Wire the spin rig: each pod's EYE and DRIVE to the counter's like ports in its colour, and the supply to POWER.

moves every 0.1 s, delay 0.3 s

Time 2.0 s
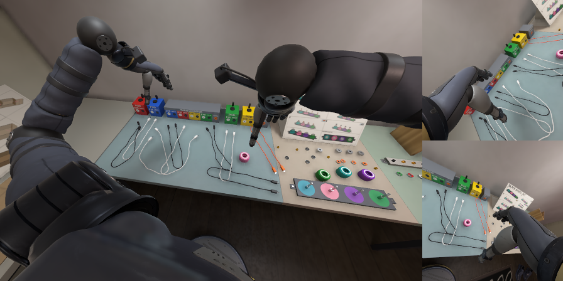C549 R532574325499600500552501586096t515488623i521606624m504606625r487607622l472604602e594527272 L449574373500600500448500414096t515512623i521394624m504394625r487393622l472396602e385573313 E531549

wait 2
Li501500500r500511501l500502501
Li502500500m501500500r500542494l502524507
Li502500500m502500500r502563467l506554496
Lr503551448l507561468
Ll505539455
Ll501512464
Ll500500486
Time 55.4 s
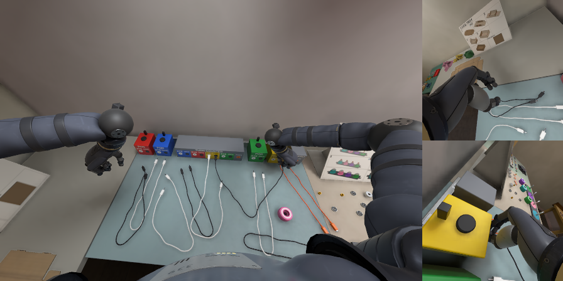C550 R590661348501600501596499473005t514537624i524557626m506557625r490543556l478542551e607566307 L412612317499600505596500529025t515473624i523434625m506433625r490460566l479461560e373548280 E493550

R497499515501506500500
R497499517502505500500
R497501517502505501500
R496501518502505501500
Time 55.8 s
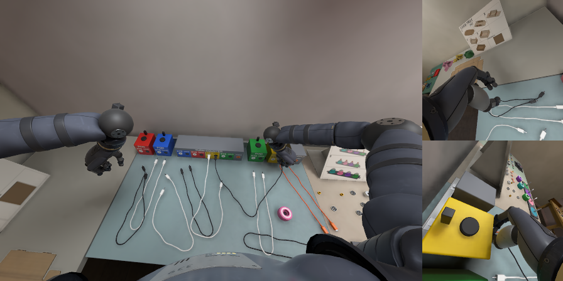C550 R589662350502600500594498466005t512537624i524557626m506558625r490543556l478542551e604567310 L412612317499600505596500529025t515473624i523434625m506433625r490460566l479461560e373548281 E493550

R497501519501501500500
R497501520501498500500 L500502505
R497500521501501501500
R496499521501506501500
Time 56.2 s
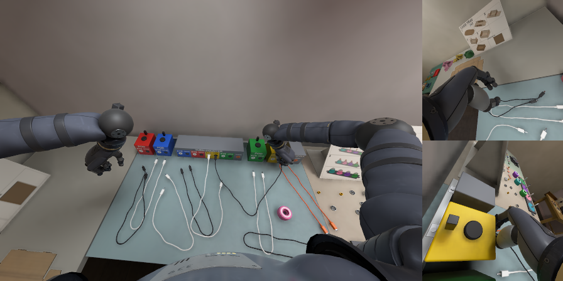C550 R589662352502600500591498458005t510540623i524559626m506561626r490543556l478542551e602568312 L412612318499600506596500529025t515473624i523434625m506433625r490460566l479461560e373548282 E493550

R496499521
R497499522500501501500
R497499522500499501500
hold
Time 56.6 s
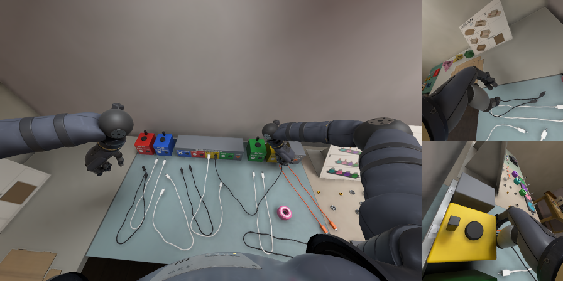C550 R589662353502600500591498458004t509542622i524560626m505563627r490543556l478542551e602569313 L412612318499600506596500529025t515473624i523434625m506433625r490460566l479461560e373548282 E493550

hold
R496500521
L500503507
hold
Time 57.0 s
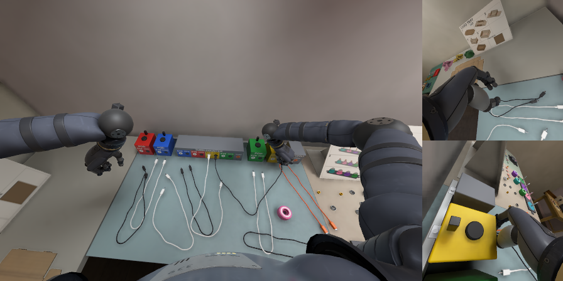C550 R589662353502600500590498457004t508543622i524560626m505564627r490543556l478542551e602568313 L412612318499600506596500529025t515473624i523434625m506433625r490460566l479461560e373548282 E493550

R495501521
R495500521e489498509
R496499520
R497500514500496501500
R499500507500492501500
R501500502500489500500
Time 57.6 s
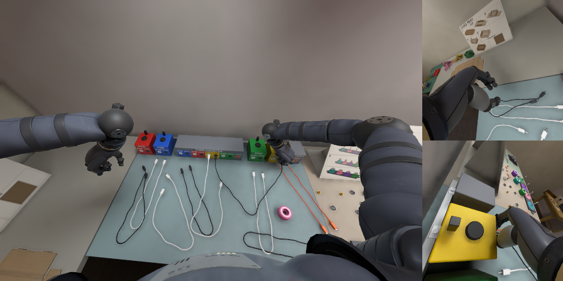C550 R589661353502600501590498457004t508543622i524560626m505564627r490543556l478542551e601568314 L412611318499600506596500529025t515473624i523434625m506433625r490460566l479461560e373548282 E493550

R502500497500487500500
R501499496500491500500
R501499496 L501500501
R501500497t503509497i498491497m500492497
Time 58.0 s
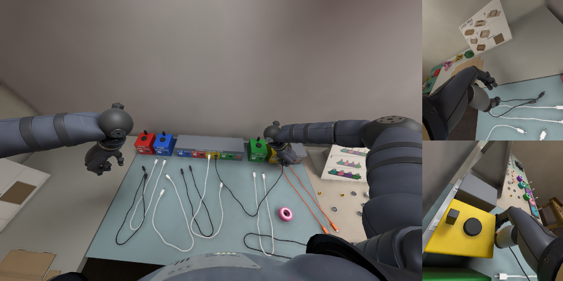C550 R589661350501600501595499469005t512540623i524560626m506561626r490543556l478542551e604566309 L412612317499600505596500529025t515473624i523434625m506433625r490460566l479461560e373548280 E493550

Rt503511497i498490497
Rt503513495i498489496m500491496
Rt503516494i497489496
R500500498
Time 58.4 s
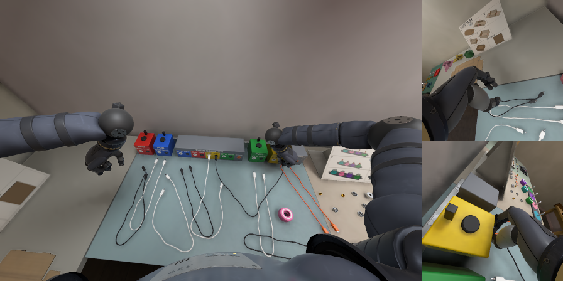C550 R590661349501600501597499474005t514538624i525559626m506559626r490543556l478542551e606565307 L412612317499600505596500529025t515473624i523434625m506433625r490460566l479461560e373548279 E493550

R500500500t502510497i498494498m499495497r500499502l501499501
R501500502t501498500i499502499m499503499r500499504l501498505
R500499502t501490500i500508499m500508499r500498508l501498508 L499499499
R500498501t501489501i500508500m500509500r500499505
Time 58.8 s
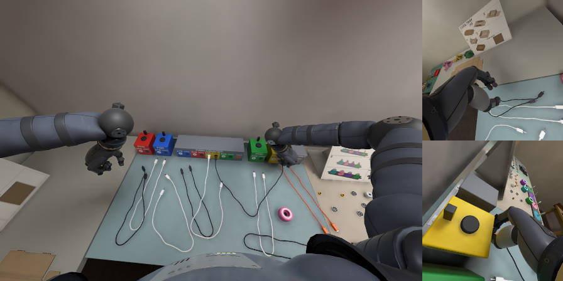C550 R590661349501600501597499474005t514538624i524558626m507558626r490543556l478542551e606565307 L412612317499600505596500529025t515473624i523434625m506433625r490460566l479461560e373548280 E493550

R500491497t501490500i500507500 L500500500
R500482491t500496500i500502500r500500502l500500502
R498476480
R497474471t500501500r500500502
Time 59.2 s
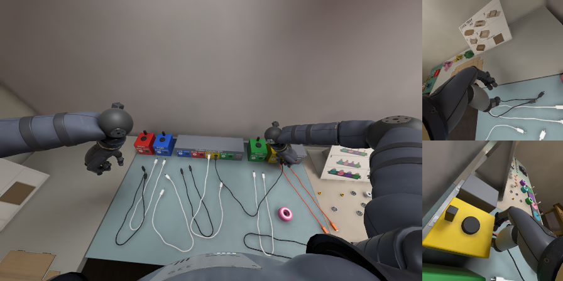C550 R590661350501600501597499474019t515530624i524565625m506565625r490541563l479539558e606565308 L412612317499600505596500529025t515473624i523434625m506433625r490460566l479461560e373548280 E493550

R498479469m500499500
R498485471r500499501
R499491478
R499495486
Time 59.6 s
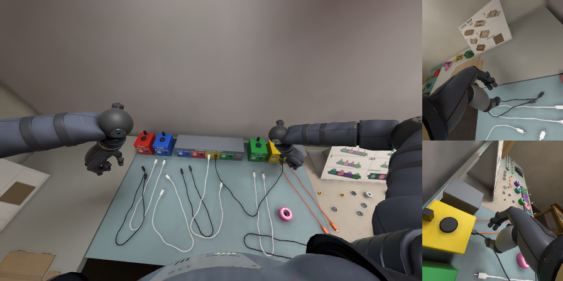C550 R589651342501600501597499474026t515526624i524567625m506567625r490541565l478539560e612560303 L412612317499600505596500529025t515473624i523434625m506433625r490460566l479461560e373548279 E493550

R499497493
hold
R500500499
hold
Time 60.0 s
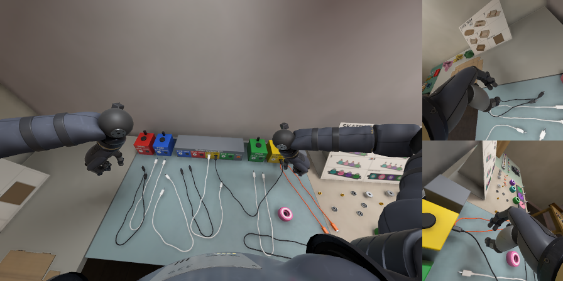C550 R588646331501600501597499474024t515527624i524567625m506566625r490540566l478539560e617558297 L412612317499600505596500529025t515473624i523434625m506433625r490460566l479461560e373548280 E493550

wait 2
R488500497
R473500494
R460501492e478503524
R451501489500501500500e472506528
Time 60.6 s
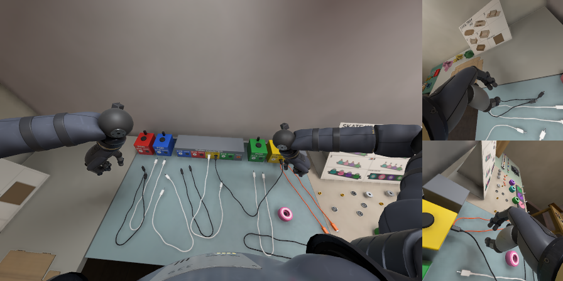C550 R588646331501600501597499474024t515527624i524567625m506566625r490540566l478539560e617558297 L412612317499600505596500529025t515473624i523434625m506433625r490460566l479461560e373548280 E493550

R448501488501501500500e469508528
R448501488501501500500e464509528
R448501488
R448502488501501501500
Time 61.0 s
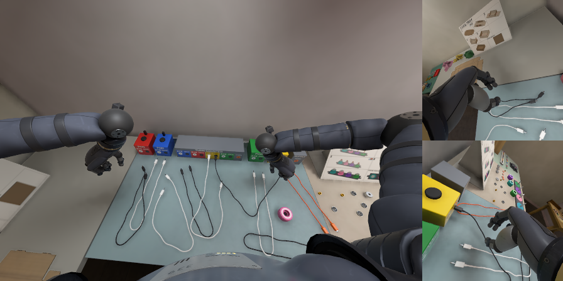C550 R569646327502600502596499473024t515527624i524567625m506566625r490540566l478539560e609560306 L412612317499600505596500529025t515473624i523434625m506433625r490460566l479461560e373548280 E493550

R447502488501501501500
R447501489501501500500e449502522
R448501489501501500500e447499519
R448502489501501500500e450505513
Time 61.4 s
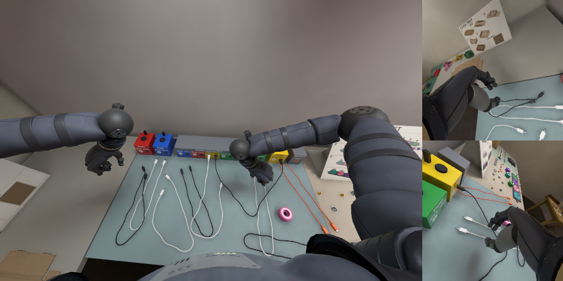C550 R546647322501600503596500472024t515527624i524567625m506566625r490540566l478539560e592565318 L412612317499600505596500529025t515473624i523434625m506433625r490460566l479461560e373548280 E493550

R448506489e446502510
R451511491500501501500e447503506
R461519495
R473525498
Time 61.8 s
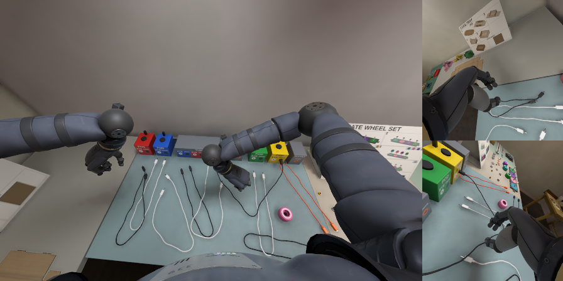C550 R525648317502600505596499471024t515527624i524567625m506566625r490540566l478539560e569567326 L412612317499600505596500529025t515473624i523434625m506433625r490460566l479461560e373548280 E493550

R488523501501500500500
R498517502e497516496
R501510502e503512497
R501504501500500501500
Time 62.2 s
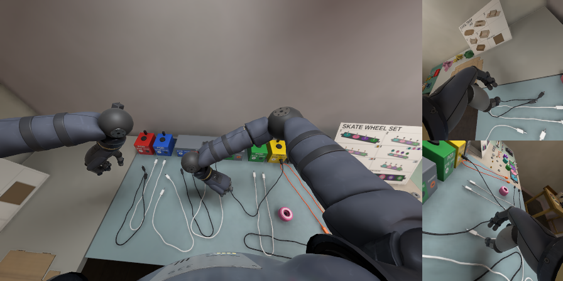C550 R507657315502600505595499470024t515527624i524567625m506566625r490540566l478539560e550572327 L412612317499600505596500529025t515473624i523434625m506433625r490460566l479461560e374548280 E493550

hold
hold
hold
hold
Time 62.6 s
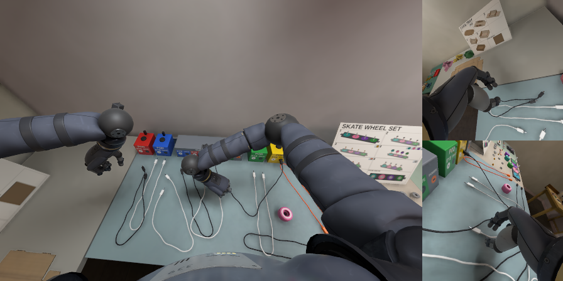C550 R507661316502600505595500469024t515527624i524567625m506566625r490540566l478539560e549577325 L412612317499600505596500529025t515473624i523434625m506433625r490460566l479461560e373548280 E493550

R503504503500499500500
R506509506500498500500
R506512506
R504513504
R502513501
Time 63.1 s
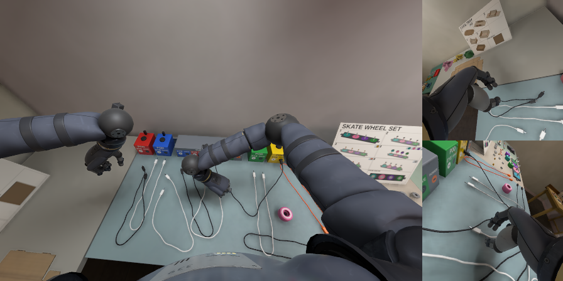C550 R507661316502600505595500470024t515527624i524567625m506566625r490540566l478539560e549577325 L412612317499600505596500529025t515473624i523434625m506433625r490460566l479461560e373548280 E493550

R500511500
R499508500
R500504500
R501502503
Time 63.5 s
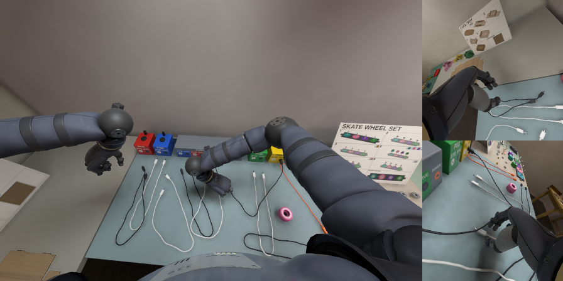C550 R509667318502600505596500471024t515527624i524567625m506566625r490540566l478539560e549579325 L412612317499600505596500529025t515473624i523434625m506433625r490460566l479461560e373548279 E493550

R501500505
R501500506m500501500
R501500505
R501500503
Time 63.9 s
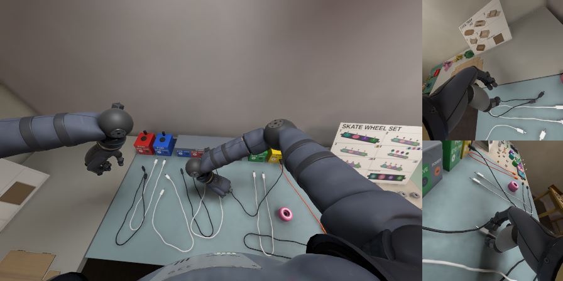C550 R509669318502600505596500471024t515527624i524567625m506566625r490540566l478539560e549581324 L412612317499600505596500529025t515473624i523434625m506433625r490460566l479461560e373548280 E493550

R500501501
R500501500
hold
Rm500500501
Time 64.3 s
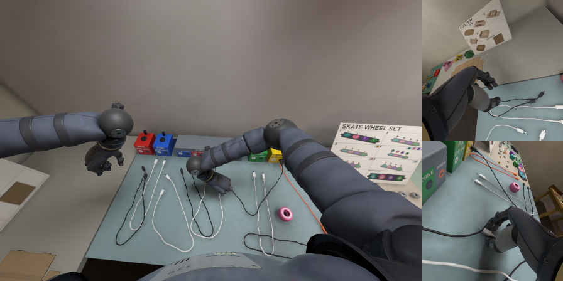C550 R510669320502600505596500471025t515527624i524567625m506567625r490540566l478539560e549580324 L412612317499600505596500529025t515473624i523434625m506433625r490460566l479461560e373548280 E493550

hold
Rt500503500i500496500m500497501
Rt500504500m500496500
Ri500495500m500495500
Rt500504500i500495500m500495500
R500500500i500495500m500496500
Rt500503500i500495500m500496500
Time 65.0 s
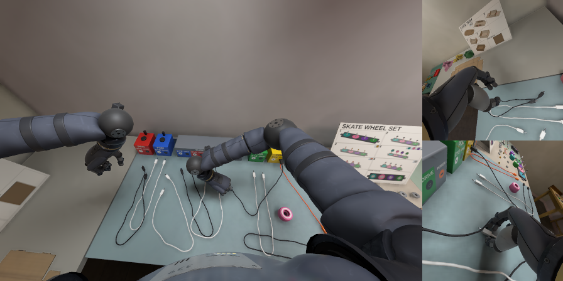C550 R510669320502600505596500471020t515529624i524564625m506565625r490540566l478539560e549580324 L412612317499600505596500529025t515473624i523434625m506433625r490460566l479461560e373548280 E493550

Rt500503500i500495500m500496500
Rt500504500m500496500
Rt500499500i499500499m500496500
Ri499501499m500496500
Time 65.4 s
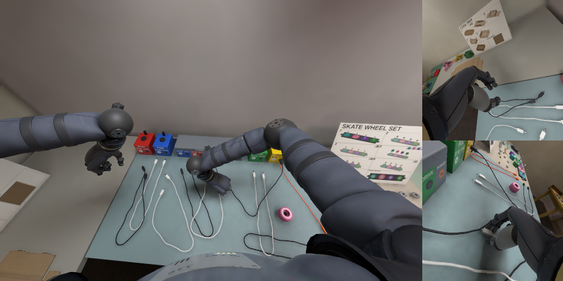C550 R510669320502600505596500471011t515533624i524558625m506559625r490540566l478539560e549580324 L412612317499600505596500529025t515473624i523434625m506433625r490460566l479461560e373548280 E493550

Rt500504499i499496499m500499500
Rt501513497i499493499m500498499r500500499l501500498
Rt502519494i498491497m500496497r500500497
Rt502519494i498490497m499494497l501500497
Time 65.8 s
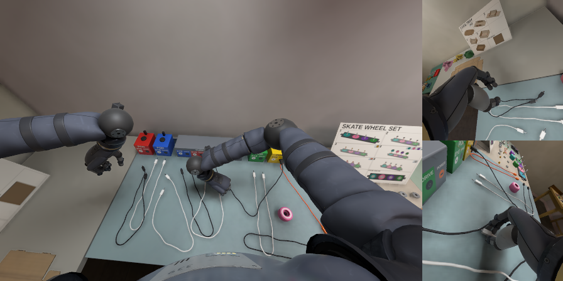C550 R510669320502600505596500471009t515532625i524557625m506555625r490540566l478539560e549580324 L412612317499600505596500529025t515473624i523434625m506433625r490460566l479461560e373548280 E493550

Rm499493496r500500497
Rr500500497l501500497
Ri498489496
Rr500500497l500501498
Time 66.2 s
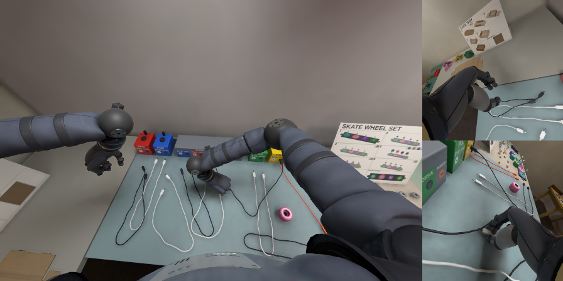C550 R510669320502600505596500471005t515535624i524556626m506555625r490540563l479539558e549580324 L412612317499600505596500529025t515473624i523434625m506433625r490460566l479461560e373548280 E493550

Rt502518494r500501497l500500498
hold
R500500499m500493497r500501498l500501498
R498499492
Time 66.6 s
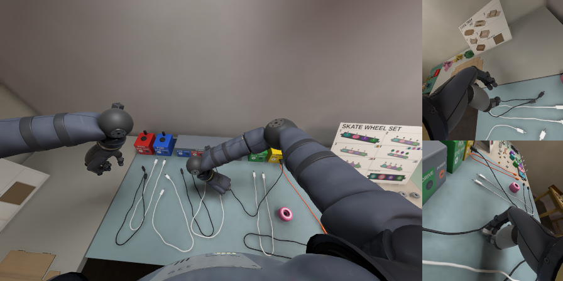C550 R510669320502600505596500471005t515535624i525556626m506555625r490540560l479539555e549580324 L412612317499600505596500529025t515473624i523434625m506433625r490460566l479461560e373548280 E493550

R497497485
R496494481r500501499l500501499
R496490482
R498486488
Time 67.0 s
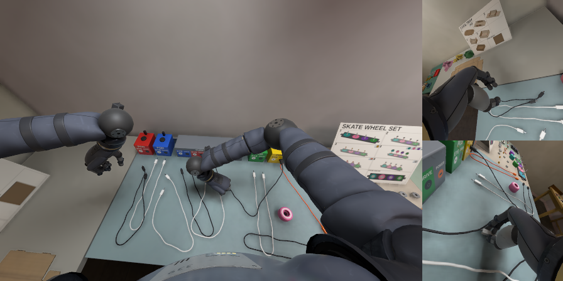C550 R509669319502600505596500471005t514535624i525556626m506555625r490541557l478541552e549580324 L412612317499600505596500529025t515473624i523434625m506433625r490460566l479461560e373548279 E493550

R499483494m499492496r499501499
R500489497
R500496499
hold
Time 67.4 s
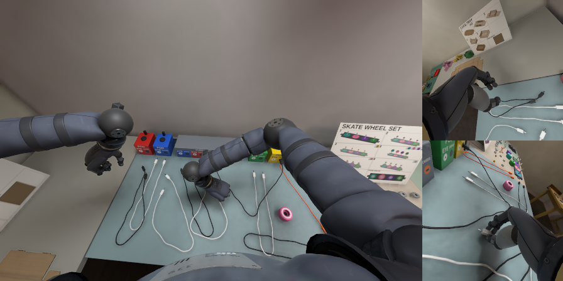C550 R508665312501600506596500471005t514535624i525556626m506555625r490542557l478541551e549579325 L412612317499600505596500529025t515473624i523434625m506433625r490460566l479461560e373548280 E493550

hold
R500488500
R502473500
R511462502
